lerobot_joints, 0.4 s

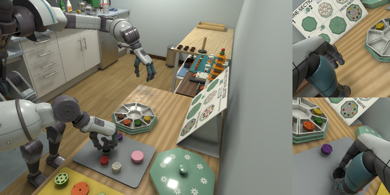R joints 89 51 -70 111 -128 58 -149, 731 -141 43, 1 1 -100, 87 49 1, 18, tips 21 30 153, 23 83 155, 8 54 92. L joints 79 74 -51 119 60 -63 36, 677 357 136, -1 0 -100, -98 17 1, 59, tips 21 -18 153, 33 -98 154, 9 -98 154. Torso joints 402. Base. Camera 1071 -577 647, -31 78 -55, 92 39 5
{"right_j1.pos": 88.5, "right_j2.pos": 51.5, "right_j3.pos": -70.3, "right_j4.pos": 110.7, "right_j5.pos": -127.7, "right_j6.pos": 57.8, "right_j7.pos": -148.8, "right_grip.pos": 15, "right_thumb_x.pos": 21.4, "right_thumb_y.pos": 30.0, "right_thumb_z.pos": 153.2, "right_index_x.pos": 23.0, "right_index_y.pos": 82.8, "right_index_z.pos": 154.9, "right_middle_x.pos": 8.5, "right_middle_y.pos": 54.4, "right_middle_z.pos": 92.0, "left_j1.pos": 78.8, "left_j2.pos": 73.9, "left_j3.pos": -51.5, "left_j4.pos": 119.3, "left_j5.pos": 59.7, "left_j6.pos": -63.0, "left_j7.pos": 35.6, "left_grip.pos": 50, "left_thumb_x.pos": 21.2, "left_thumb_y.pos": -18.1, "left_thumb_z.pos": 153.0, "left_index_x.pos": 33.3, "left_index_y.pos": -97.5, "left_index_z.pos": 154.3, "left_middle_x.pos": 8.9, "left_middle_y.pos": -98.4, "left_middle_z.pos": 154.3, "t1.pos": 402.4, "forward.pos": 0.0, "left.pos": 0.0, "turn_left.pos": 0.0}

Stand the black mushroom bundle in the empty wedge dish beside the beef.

{"right_j1.pos": 89.5, "right_j2.pos": 51.6, "right_j3.pos": -69.8, "right_j4.pos": 111.4, "right_j5.pos": -126.7, "right_j6.pos": 59.1, "right_j7.pos": -148.7, "right_grip.pos": 2, "right_thumb_x.pos": 21.4, "right_thumb_y.pos": 34.9, "right_thumb_z.pos": 152.2, "right_index_x.pos": 23.1, "right_index_y.pos": 78.1, "right_index_z.pos": 154.0, "right_middle_x.pos": 8.5, "right_middle_y.pos": 53.7, "right_middle_z.pos": 85.3, "left_j1.pos": 78.7, "left_j2.pos": 73.9, "left_j3.pos": -51.5, "left_j4.pos": 119.4, "left_j5.pos": 59.7, "left_j6.pos": -62.9, "left_j7.pos": 35.7, "left_grip.pos": 50, "left_thumb_x.pos": 21.3, "left_thumb_y.pos": -17.8, "left_thumb_z.pos": 153.1, "left_index_x.pos": 33.3, "left_index_y.pos": -97.7, "left_index_z.pos": 154.3, "left_middle_x.pos": 8.9, "left_middle_y.pos": -98.5, "left_middle_z.pos": 154.3, "t1.pos": 402.4, "forward.pos": 0.2, "left.pos": 0.0, "turn_left.pos": 0.0}
